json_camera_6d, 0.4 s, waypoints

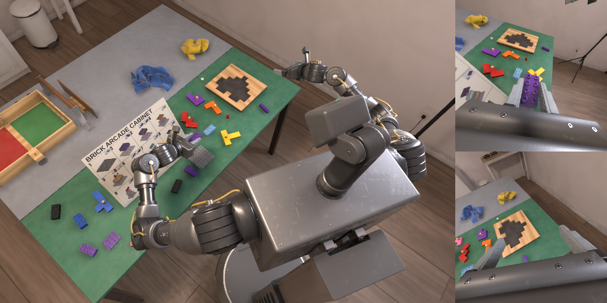R 274 -390 1393, -41 -35 84, 88 -40 26, 110. L -141 -57 1276, 47 -35 81, 82 51 -26, 30. Base. Camera 1297, 3 -49 -87
{"right": {"position": [0.274, -0.390, 1.393], "rotation": [-0.249, -0.844, -0.475, 0.877, -0.404, 0.259], "gripper": 0.110}, "left": {"position": [-0.141, -0.057, 1.276], "rotation": [0.319, -0.784, -0.532, 0.820, 0.510, -0.260], "gripper": 0.030}, "base": [0.000, 0.000, 0.000]}

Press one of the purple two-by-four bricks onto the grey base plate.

{"right": {"position": [0.274, -0.390, 1.393], "rotation": [-0.249, -0.844, -0.475, 0.877, -0.405, 0.259], "gripper": 0.110}, "left": {"position": [-0.117, -0.004, 1.384], "rotation": [0.366, -0.767, -0.527, 0.763, 0.572, -0.302], "gripper": 0.000}, "base": [0.000, 0.000, 0.000]}
